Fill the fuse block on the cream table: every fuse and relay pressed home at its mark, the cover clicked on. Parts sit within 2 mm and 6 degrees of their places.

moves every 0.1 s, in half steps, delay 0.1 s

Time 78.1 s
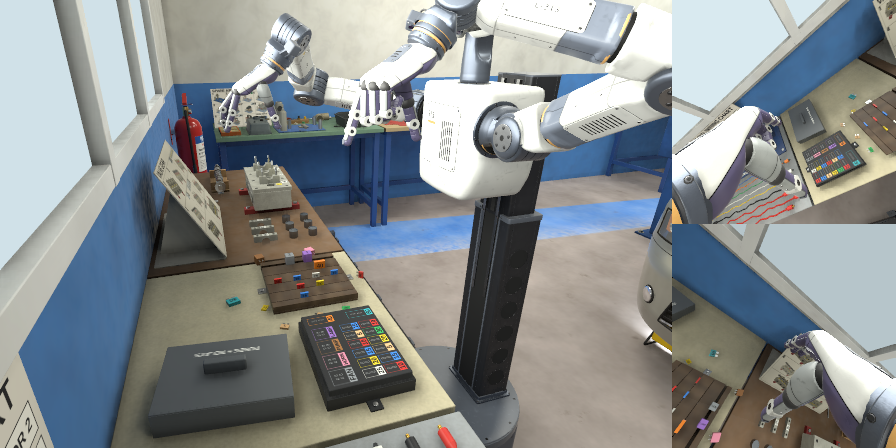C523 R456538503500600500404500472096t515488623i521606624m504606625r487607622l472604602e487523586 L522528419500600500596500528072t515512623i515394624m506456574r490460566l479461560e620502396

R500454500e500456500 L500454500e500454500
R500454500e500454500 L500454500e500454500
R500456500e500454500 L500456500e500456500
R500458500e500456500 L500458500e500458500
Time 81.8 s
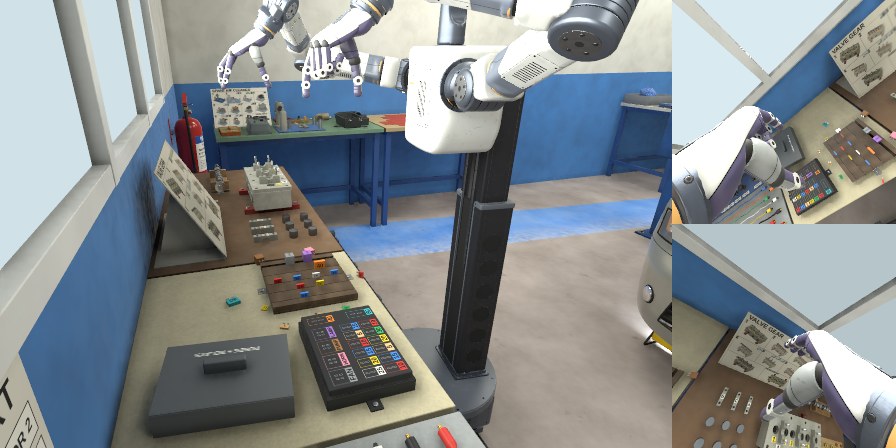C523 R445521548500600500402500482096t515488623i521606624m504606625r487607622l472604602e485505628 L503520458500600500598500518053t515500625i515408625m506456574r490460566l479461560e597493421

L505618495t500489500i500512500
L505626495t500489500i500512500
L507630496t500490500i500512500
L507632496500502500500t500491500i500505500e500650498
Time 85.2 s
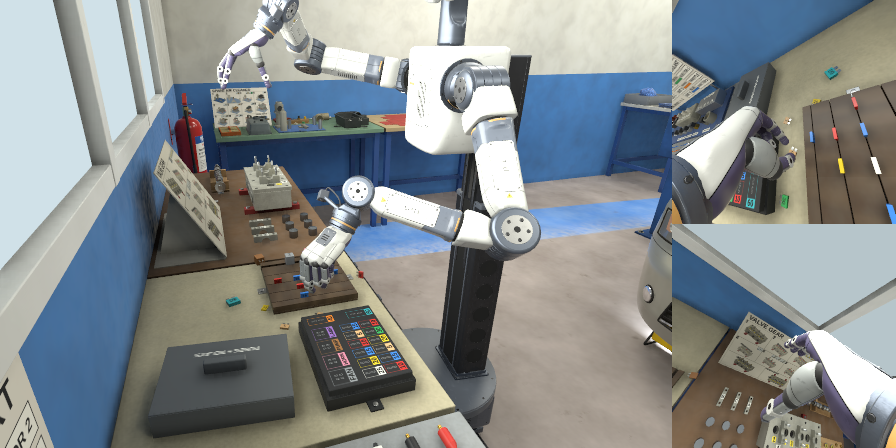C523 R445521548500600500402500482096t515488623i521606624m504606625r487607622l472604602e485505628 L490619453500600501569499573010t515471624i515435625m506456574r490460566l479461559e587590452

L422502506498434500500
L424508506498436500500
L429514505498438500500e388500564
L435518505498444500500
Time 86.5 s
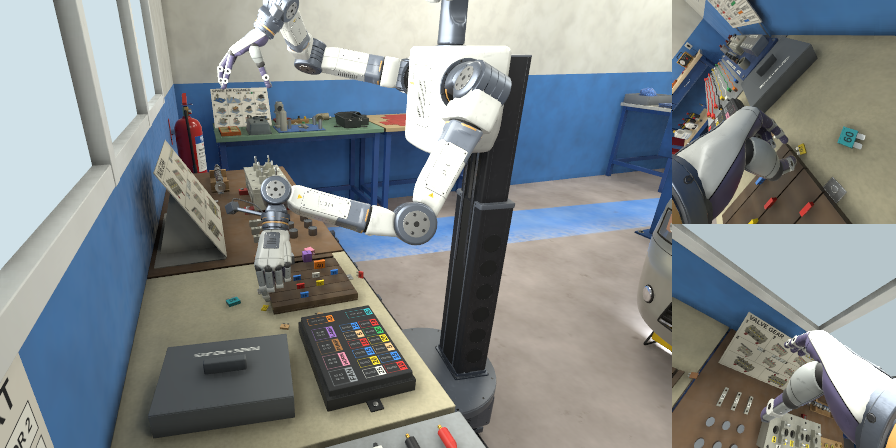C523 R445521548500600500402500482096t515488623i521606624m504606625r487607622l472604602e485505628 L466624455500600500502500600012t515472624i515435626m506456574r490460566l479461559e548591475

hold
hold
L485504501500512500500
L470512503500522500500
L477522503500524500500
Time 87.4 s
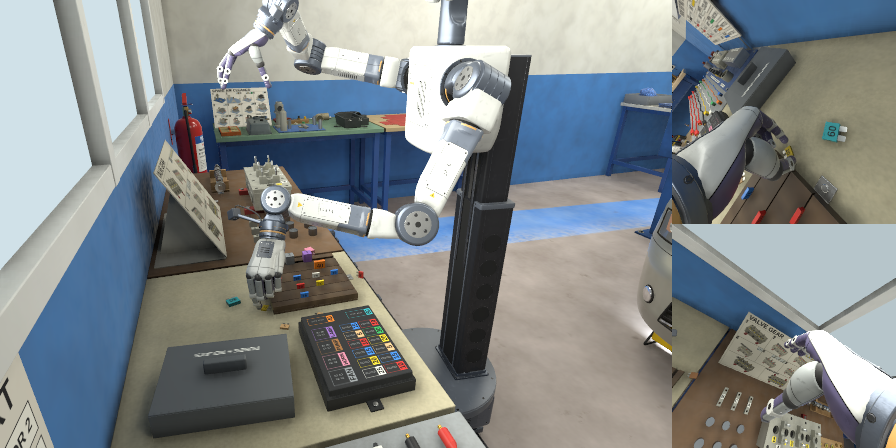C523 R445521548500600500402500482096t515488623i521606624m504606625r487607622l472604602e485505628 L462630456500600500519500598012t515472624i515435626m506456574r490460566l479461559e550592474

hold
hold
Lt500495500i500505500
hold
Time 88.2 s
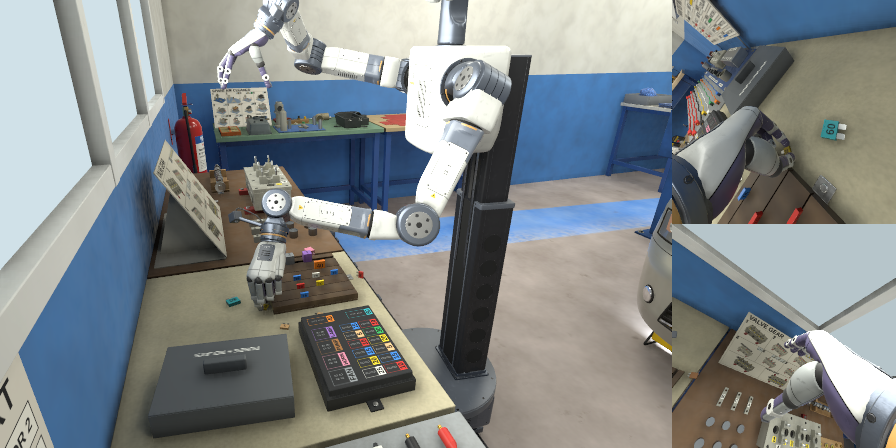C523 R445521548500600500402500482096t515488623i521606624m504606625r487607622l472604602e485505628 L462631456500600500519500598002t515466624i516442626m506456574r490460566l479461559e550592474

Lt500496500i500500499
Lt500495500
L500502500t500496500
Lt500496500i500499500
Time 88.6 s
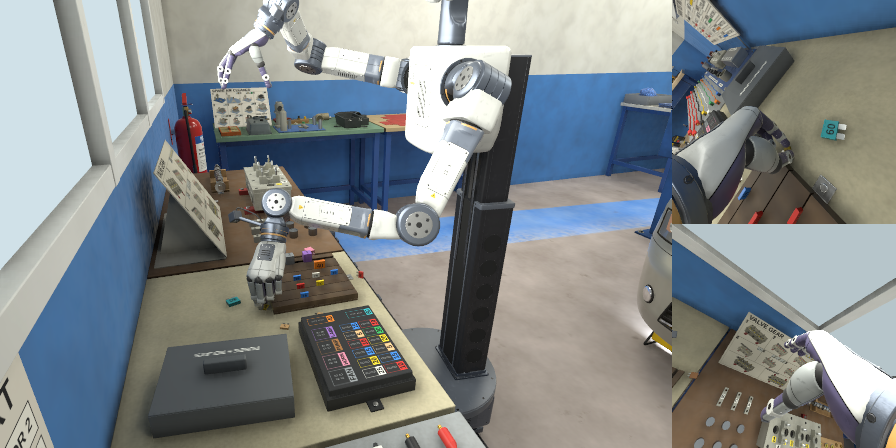C523 R445521548500600500402500482096t515488623i521606624m504606625r487607622l472604602e485505628 L462631456500600500519500598000t515461624i516442625m506456574r490460566l479461559e550592474

Lt500496500
Lt500498499i500503499
Lt501494497i501508498m500500498r500500498l500500498
Lt501491496i502510497m500500497r500500497l500500497
Lm500500497
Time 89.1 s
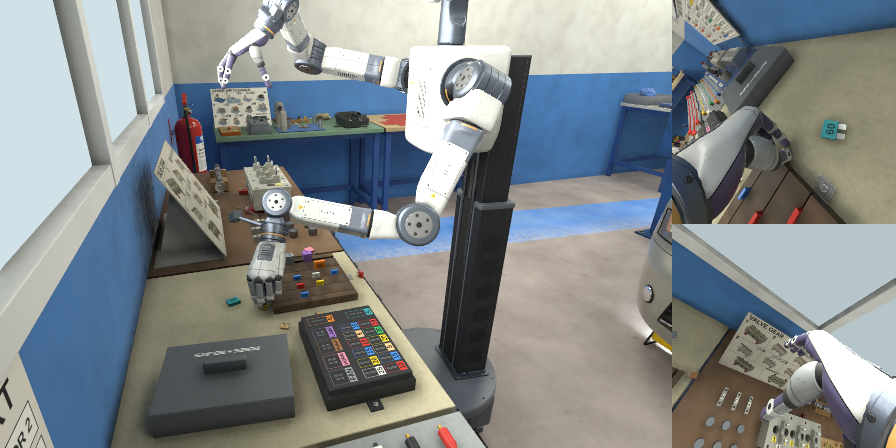C523 R445521548500600500402500482096t515488623i521606624m504606625r487607622l472604602e485505628 L462631456500600500519500598000t515460624i516443625m506456573r490460565l479461558e550592474

Lm500500497r500500497l501499497
L500500500m500500497r500500497
L500498500m500500497l501499498
Lm500500497r500500497l500500498
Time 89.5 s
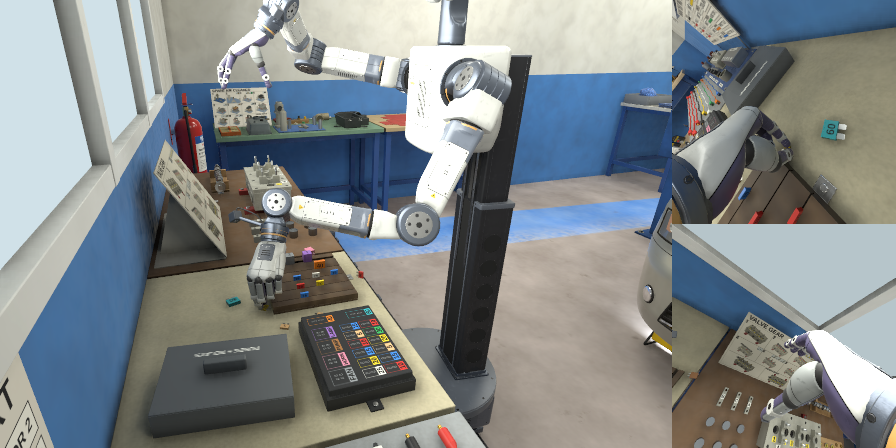C523 R445521548500600500402500482096t515488623i521606624m504606625r487607622l472604602e485505628 L462631456500600500519500598000t515460624i517443625m506456569r490460561l479460555e550592474

L500496500
L500494500m500500497r500499497l500500498
hold
Lm500500497l500499498
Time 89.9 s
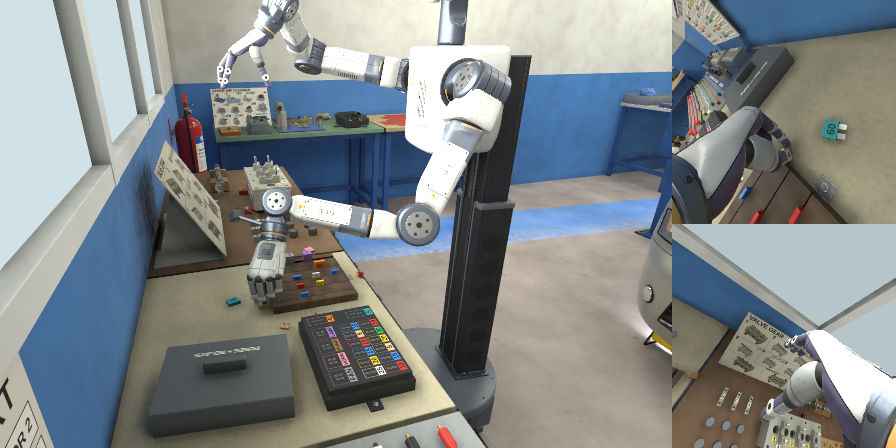C523 R445521548500600500402500482096t515488623i521606624m504606625r487607622l472604602e485505628 L462630456500600500519500598000t515460624i517443625m506456566r490459558l479460553e550592474

Lr499499499
hold
Lm500499499r499499499l500499499
L500492500
L500478500500502500500
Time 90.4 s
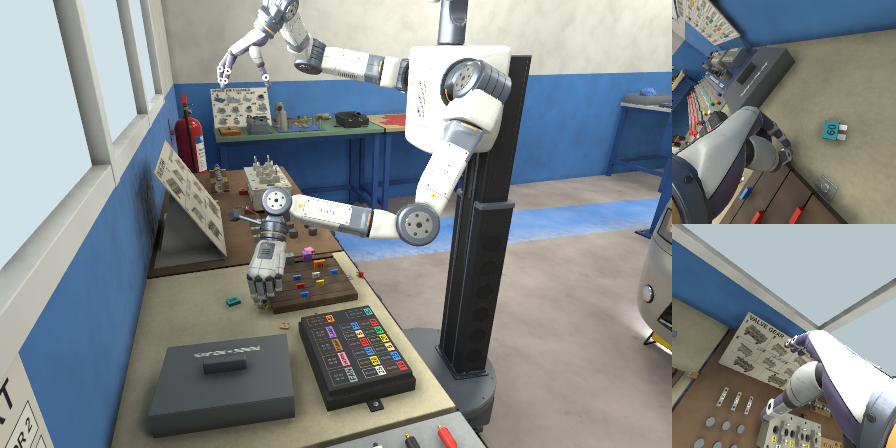C523 R445521548500600500402500482096t515488623i521606624m504606625r487607622l472604602e485505628 L462630456500600500519500598000t515460624i517443625m507455563r490458556l478458551e550592474

L506466493500506500500
L516460483500510500500
L535462467500514500500e537498456
L553470451502518500500
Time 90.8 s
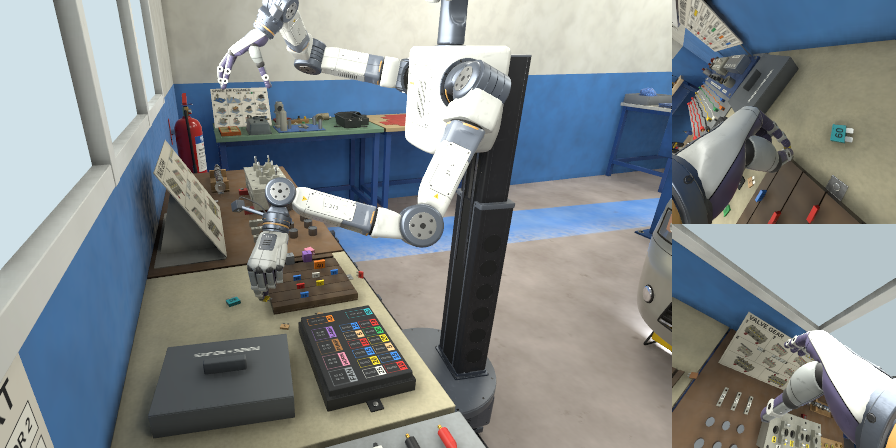C523 R445521548500600500402500482096t515488623i521606624m504606625r487607622l472604602e485505628 L465622452500600499526501597000t515460624i517443625m507455563r490458556l478458551e554591469

L564480441502520499500
L564484441500522498500
L556488446500520500500
L551490452500516500500
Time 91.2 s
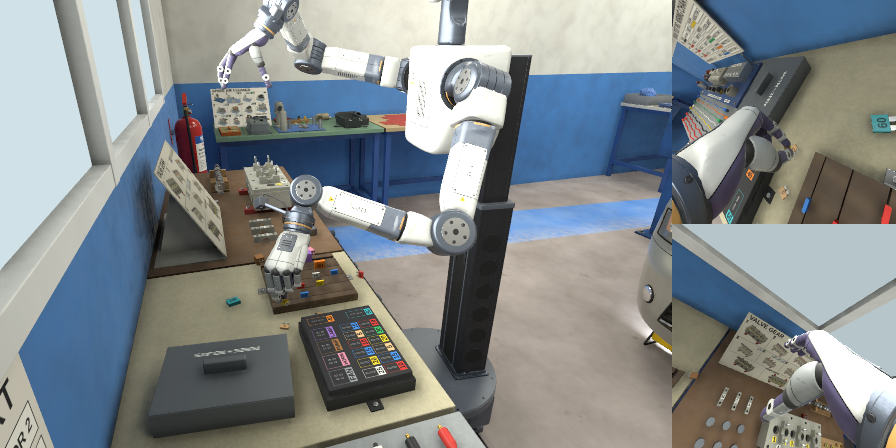C523 R445521548500600500402500482096t515488623i521606624m504606625r487607622l472604602e485505628 L478618441500600500540500592000t515460624i517443625m507455563r490458556l478458551e569591457

L543494459500514500500
L535498465500512500500
L526506476502508500500
L513514487
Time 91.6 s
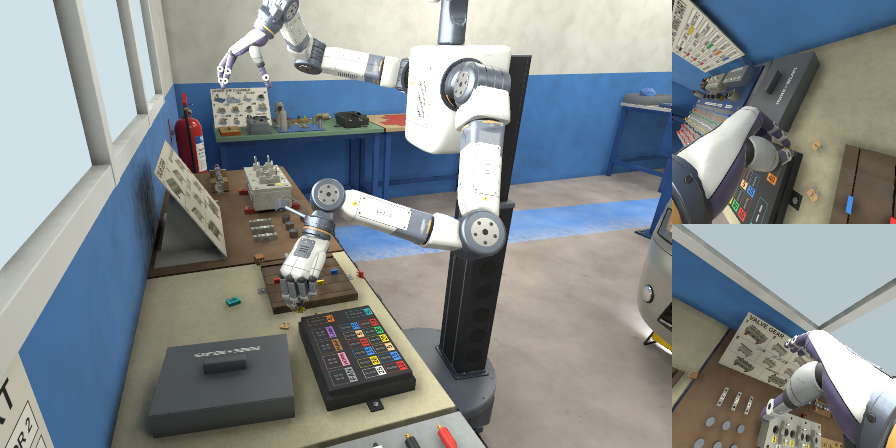C523 R445521548500600500402500482096t515488623i521606624m504606625r487607622l472604602e485505628 L485618433500600500547500588000t515460624i517443625m507455563r490458556l478458551e579589452

L503516495500502500500t501492497i501508497r500499500l500500501
Lt500500499i499502499m500499503r500501504
Lt500508500i499496500m500501506r500502508l501502505
Lt500510501i499493501m500502509r500501506l501503507
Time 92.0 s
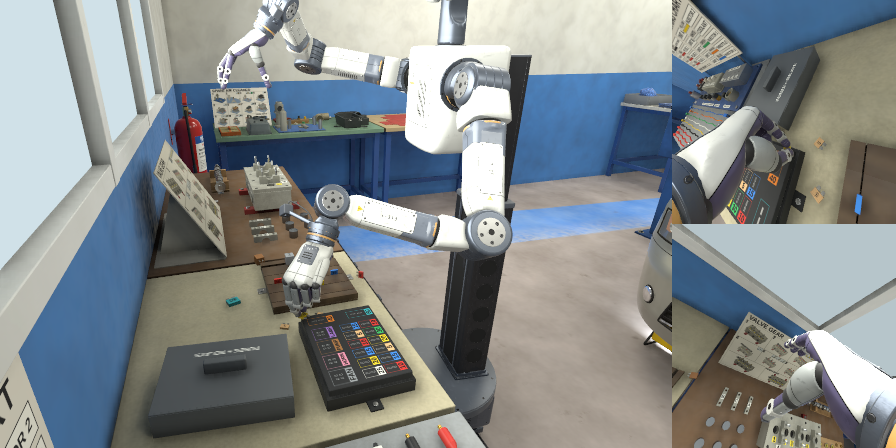C523 R445521548500600500402500482096t515488623i521606624m504606625r487607622l472604602e485505628 L486620433500600500548500588000t515461623i516443625m507455566r490459560l478459552e580589452

Lt500510501i499493501r500500503l501502506
Lt500505500m500500505r500500502
Lr500500502l500500502
Lr500500502
L498502501494500490500t500504501i500496500r500500502
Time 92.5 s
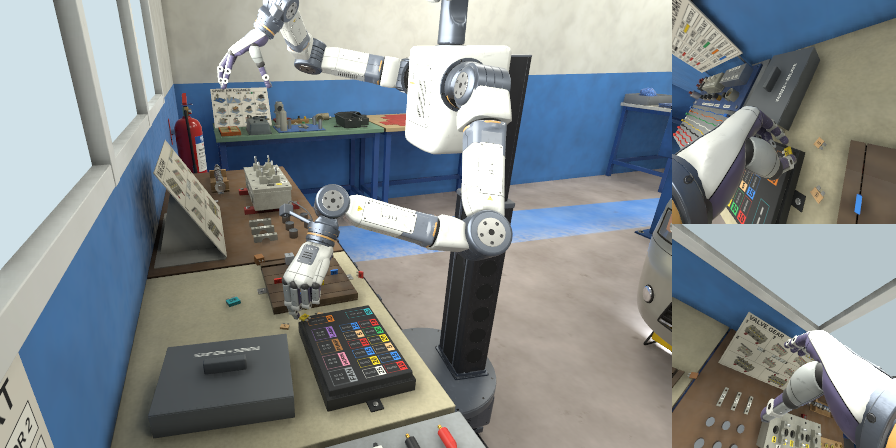C523 R445521548500600500402500482096t515488623i521606624m504606625r487607622l472604602e485505628 L486620433500600500548500588009t515470624i515436626m507456574r490459565l478461559e580589452

L495504503484502472500
L493506504477502458500t500503500
L490506506474502453500
L490506506473502450500
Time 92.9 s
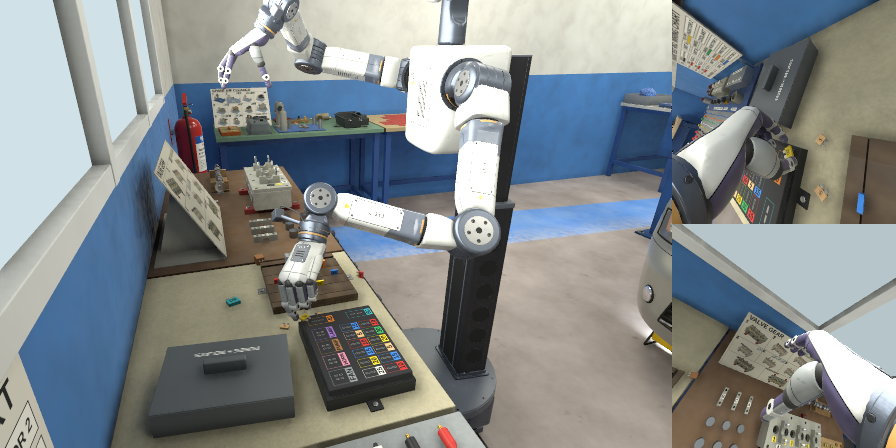C523 R445521548500600500402500482096t515488623i521606624m504606625r487607622l472604602e485505628 L486621433521597489549500587015t515474624i515432626m507456574r490459566l478461559e568587452

L492508506472502452500
L495508505474502455500
L495508505477504458500
L495506503481502467500
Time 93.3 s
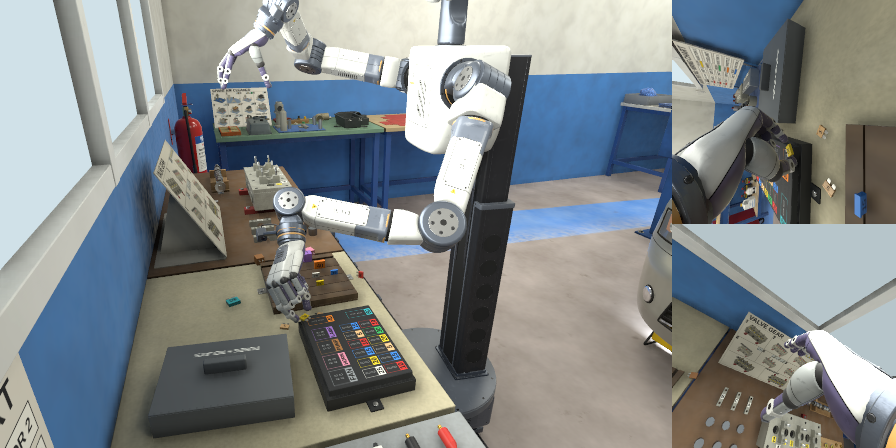C523 R445521548500600500402500482096t515488623i521606624m504606625r487607622l472604602e485505628 L485622433551581471550500587015t515474624i515432626m507456574r490459566l478461559e554584456

L498504501488502481500
L498502500494502490500
L500500500
hold
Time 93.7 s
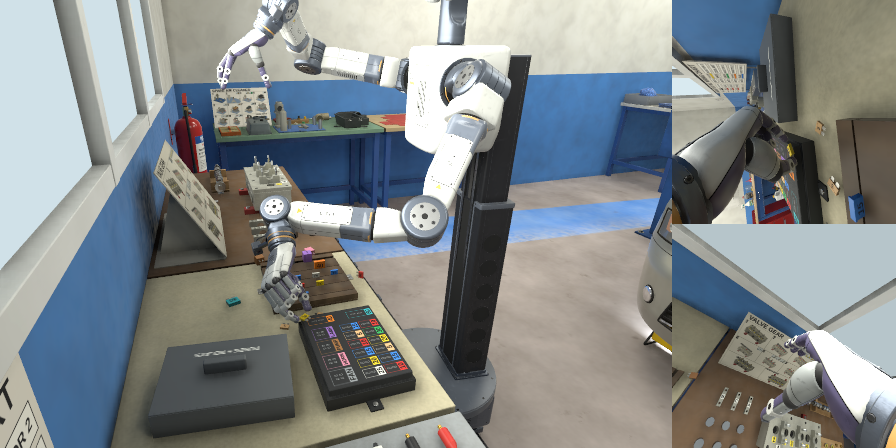C523 R445521548500600500402500482096t515488623i521606624m504606625r487607622l472604602e485505628 L485622433561571464551499586015t515474624i515432626m507456574r490459566l478461559e550583458

hold
hold
hold
L500506502491506487500
L500512502482512473500
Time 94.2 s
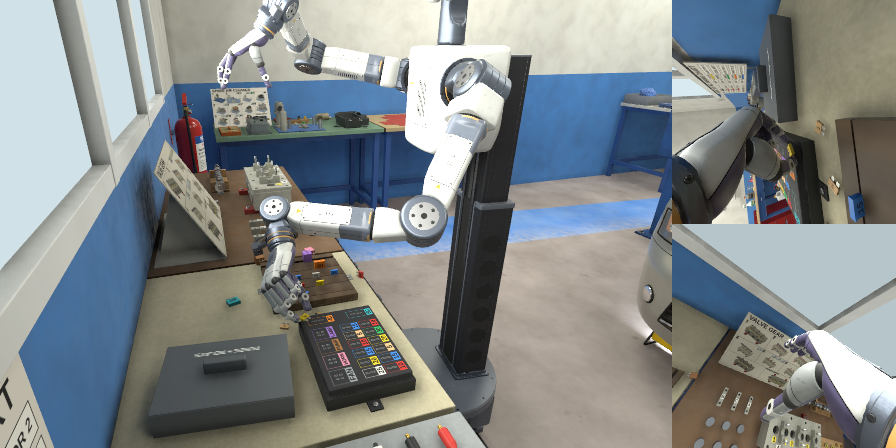C523 R445521548500600500402500482096t515488623i521606624m504606625r487607622l472604602e485505628 L485622433562568462553500585015t515474624i515432626m507456574r490459566l478461559e550583458

L499516504477516466500
L500514502477516468500
L500508502484512480500
Lt500496500i500506499e495496497
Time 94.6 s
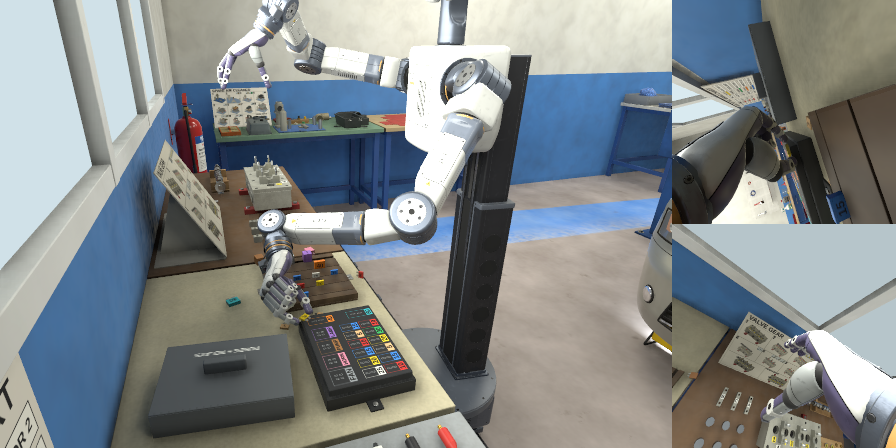C523 R445521548500600500402500482096t515488623i521606624m504606625r487607622l472604602e485505628 L485624433570548446561500579015t515474624i515432626m507456574r490459566l478461559e545583461

hold
Lt500496500i500505500
Lt500496500i500504500
Li500504500
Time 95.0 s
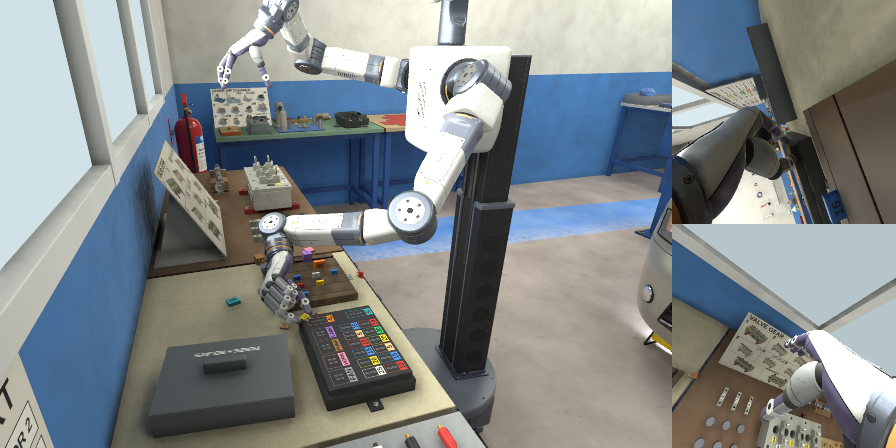C523 R445521548500600500402500482096t515488623i521606624m504606625r487607622l472604602e485505628 L485624433570547446561500579008t515470624i515438626m507456574r490459566l478461559e545582460

Lt500501500i500501500
L500500500t500492498i501508498m500500499r500500499l501500499
Lt502484495i503516494m500500497r500500497l501500497
Lt502479493i503520492
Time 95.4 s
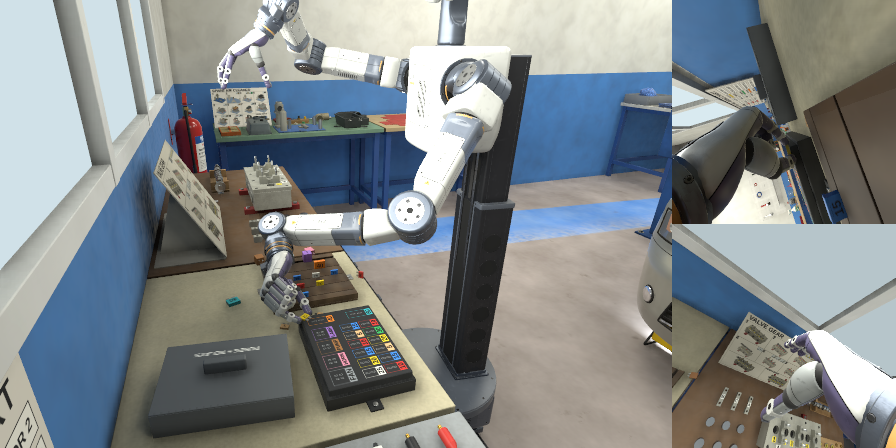C523 R445521548500600500402500482096t515488623i521606624m504606625r487607622l472604602e485505628 L485624433569547446561500579006t515469624i516440625m507456573r490459565l479461558e545582460

Lm500500497r500500497l501500497
Lt502479492i503520492m500500497r500500497l501499497
Lt502479493m500500497
Li504520492m500500497r500500497l500500498
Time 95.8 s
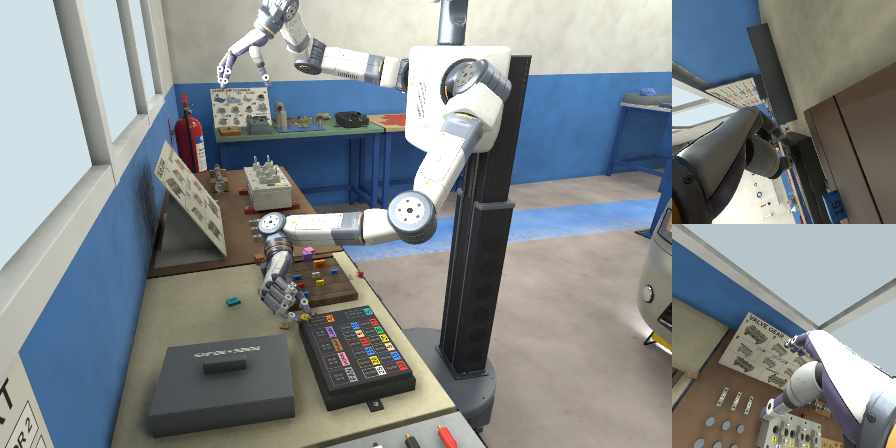C523 R445521548500600500402500482096t515488623i521606624m504606625r487607622l472604602e485505628 L485624433569547446561500579005t515468624i515440625m507456569r490460561l479460555e545582460

Lm500500497l500500498
L500492500501500502500m500500497r500499497l500500498
L502476500505502505500
L512464495515508516500t504480493m500500497r500499498l500499499
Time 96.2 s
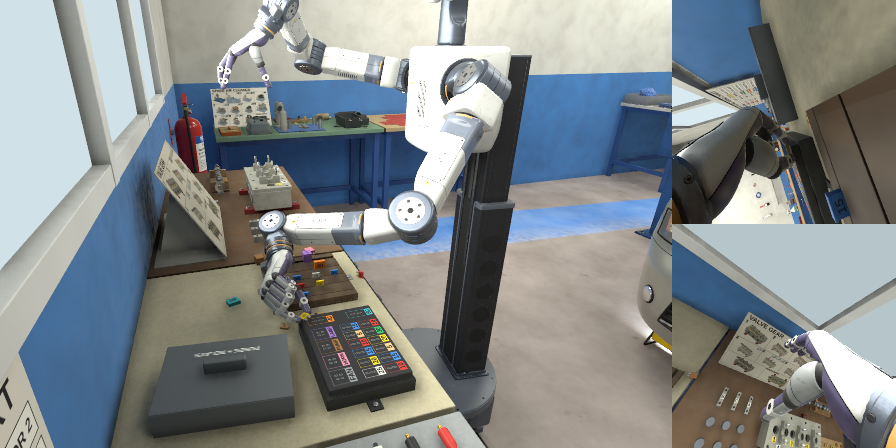C523 R445521548500600500402500482096t515488623i521606624m504606625r487607622l472604602e485505628 L485622433568549446562500579005t513468624i518440625m507456566r490459558l479460552e546582459

L526456488527516533500
L544460478537522544500
L556470470541524545500t505480493m500499499r500499499l500499499
L561482467543524543500
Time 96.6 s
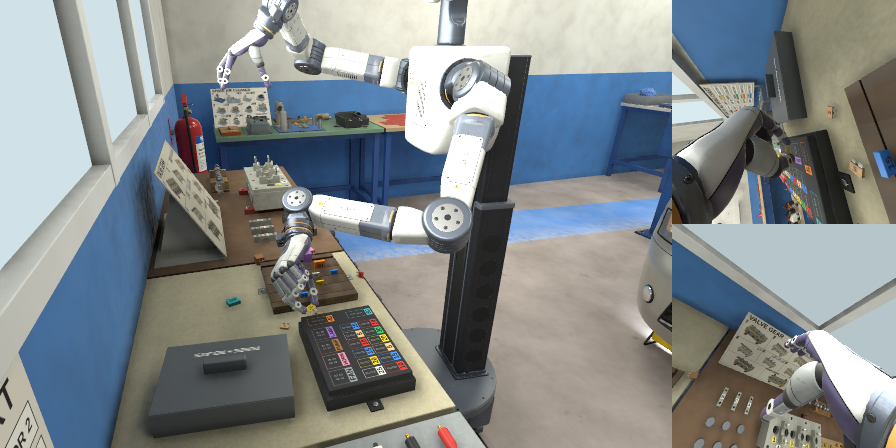C523 R445521548500600500402500482096t515488623i521606624m504606625r487607622l472604602e485505628 L492615430544576453572501569005t514468624i518440625m507455563r490458557l478459551e568581444

L561490467545524542500
L559494469546524538500e652426434
L552496471542522533500e630402439
L545498474539518528500e611396451
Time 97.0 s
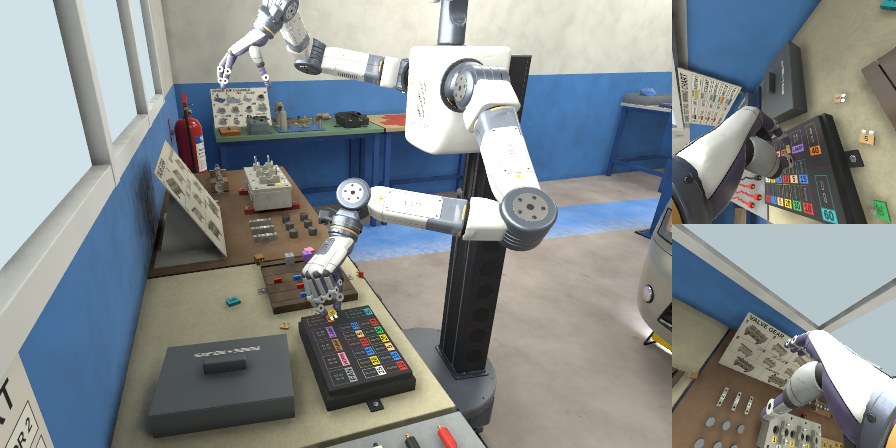C523 R445520548500600500402500482096t515488623i521606624m504606625r487607622l472604602e485505628 L503615424514596475583502556006t515468624i518440625m507455563r490458556l478459551e598567430

L543500475539518526500t505479493r499499499e602422479
L541500475541518524500e596466511
L544500471540518524500e587480523
L544502470538518521500e569466512
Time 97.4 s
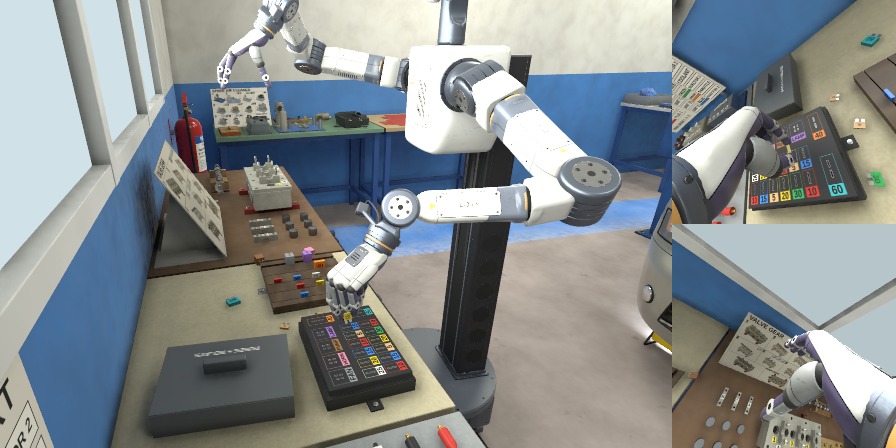C523 R445521548500600500402500482096t515488623i521606624m504606625r487607622l472604602e485505628 L511615421496600502589503545006t517468624i518440625m507455563r489457556l478458551e617556430

L542502469538518520500e550468508
L540504469541518518500e537502519
L540508469543518519500e520548536
L537512476541518518500e501564537
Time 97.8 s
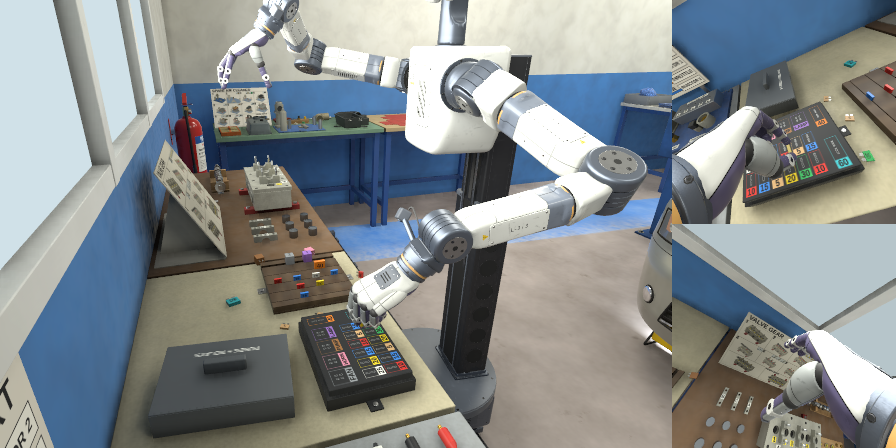C523 R445521548500600500402500482096t515488623i521606624m504606625r487607622l472604602e485505628 L519615415486594531594503534006t517468624i518440625m507455563r489457556l478458551e625556434

L522516487529514515500e490548524
L507518498515508508500e487524509
L500514502
L500506502
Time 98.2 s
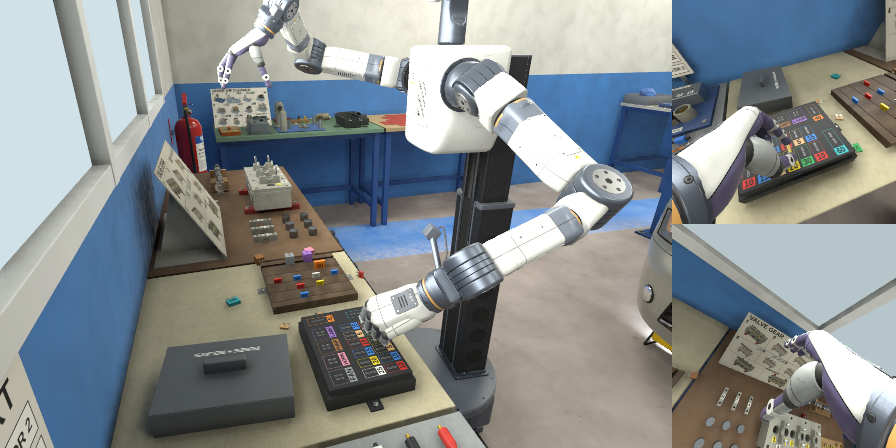C523 R445521548500600500402500482096t515488623i521606624m504606625r487607622l472604602e485505628 L522618414482588545596505528006t517468624i518440625m507455563r489457556l478458551e623563437

hold
hold
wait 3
L502506499502498500500
L505510495504496501500
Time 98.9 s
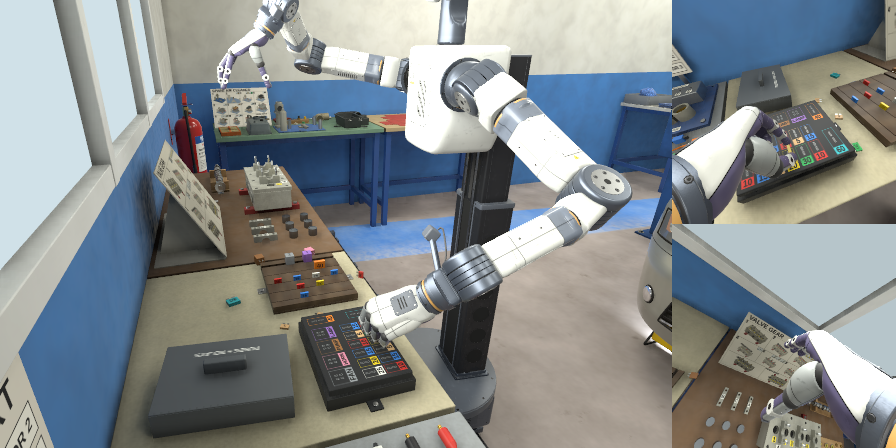C523 R445521548500600500402500482096t515488623i521606624m504606625r487607622l472604602e485505628 L522619414482588545596505528006t517468624i518440625m507455563r489457556l478458551e623563437

L505512497
L502508499500498500500
L500506500
hold
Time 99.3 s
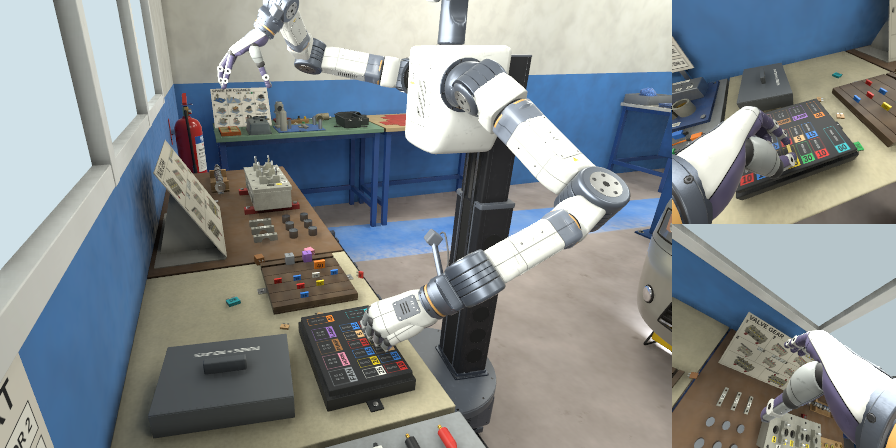C523 R445521548500600500402500482096t515488623i521606624m504606625r487607622l472604602e485505628 L522620413481587546595505530006t518468624i518440625m507455563r489457556l478458551e623564438

hold
hold
L502504500t504469486i504530485
L504506501500500502500t505460479i506538477
